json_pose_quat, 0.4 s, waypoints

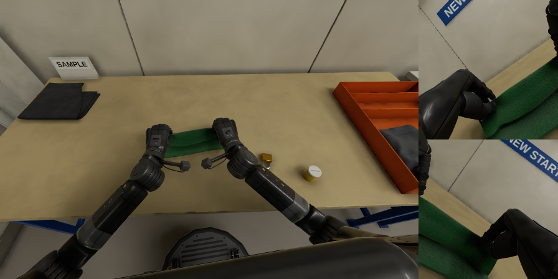R 505 -97 60, 65 11 -75, 75 9 66, 0, tips 15 39 124, 21 46 124, 4 51 126, -12 47 121, -28 49 109. L 504 86 60, 64 -10 -76, -75 8 -65, 0, tips 16 -37 125, 22 -54 127, 4 -51 126, -13 -47 122, -28 -49 110. Base. Head -8 52. Camera 80 -11 585, 58 -9 -81, -14 -99 0
{"right": {"position": [0.505, -0.097, 0.060], "rotation": [0.223, 0.618, 0.703, 0.271], "gripper": 0.000, "thumb": [0.015, 0.039, 0.124], "index": [0.021, 0.046, 0.124], "middle": [0.004, 0.051, 0.126], "ring": [-0.012, 0.047, 0.121], "little": [-0.028, 0.049, 0.109]}, "left": {"position": [0.504, 0.086, 0.060], "rotation": [0.221, -0.621, 0.702, -0.269], "gripper": 0.000, "thumb": [0.016, -0.037, 0.125], "index": [0.022, -0.054, 0.127], "middle": [0.004, -0.051, 0.126], "ring": [-0.013, -0.047, 0.122], "little": [-0.028, -0.049, 0.110]}, "base": [0.000, 0.000, 0.000], "head": [-0.140, 0.909]}

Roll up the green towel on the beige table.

{"right": {"position": [0.503, -0.097, 0.055], "rotation": [0.275, 0.598, 0.684, 0.315], "thumb": [0.017, 0.060, 0.115], "index": [0.020, 0.036, 0.119], "middle": [0.004, 0.044, 0.122], "ring": [-0.012, 0.048, 0.121], "little": [-0.027, 0.050, 0.110]}, "left": {"position": [0.503, 0.086, 0.055], "rotation": [0.274, -0.598, 0.683, -0.316], "thumb": [0.018, -0.060, 0.115], "index": [0.020, -0.037, 0.120], "middle": [0.004, -0.043, 0.122], "ring": [-0.013, -0.047, 0.121]}}
